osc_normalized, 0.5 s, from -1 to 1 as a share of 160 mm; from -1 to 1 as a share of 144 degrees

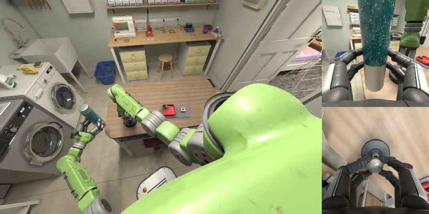R 597 -70 111, 0 0 -100, 42 -91 0, 15, tips 19 -15 144, 18 16 145, -18 14 144, -18 -15 145. L 612 121 201, 70 -71 0, -71 -70 0, 51, tips 19 33 146, 18 -34 146, -18 -34 146, -18 33 146. Base. Head -34 54. Camera 95 -40 820, 48 -33 -81, -56 -83 0

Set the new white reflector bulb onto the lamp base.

[-0.001, 0.000, -0.083, 0.000, 0.000, 0.000, 0.99, 0.000, 0.000, 0.000, 0.000, 0.000, 0.000, 0.000, 0.000, 0.000, 0.000, 0.000, 0.000, 0.000, 0.000, 0.000, 0.000, 0.000, 0.000, 0.43, 0.000, 0.000, 0.000, 0.000, 0.000, 0.000, 0.000, 0.000, 0.000, 0.000, 0.000, 0.000, 0.000, 0.000, 0.000, 0.000, 0.000]
